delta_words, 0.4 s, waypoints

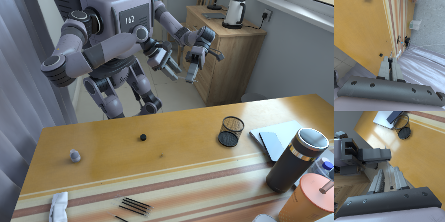R 47 408 689, 67 75 0, -39 35 -86, 30. L 104 420 670, -33 57 -75, -23 -82 -52, 10. Camera 624, 2 66 75, 100 -3 0

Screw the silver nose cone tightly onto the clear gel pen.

R left 17 up 11 near 10 tipnear 1 ccw 2 tipleft 2 L tipaway 0 close 10
